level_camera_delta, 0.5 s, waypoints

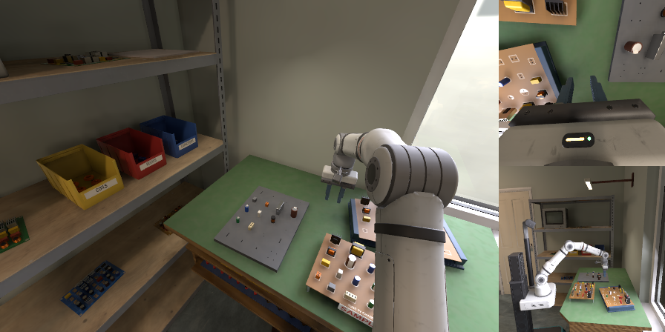R 315 535 617, 1 100 0, -91 1 41, 32. Base. Camera 659, 0 54 84, 100 0 0

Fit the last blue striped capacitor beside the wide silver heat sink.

R305503524500508501500 B500500500
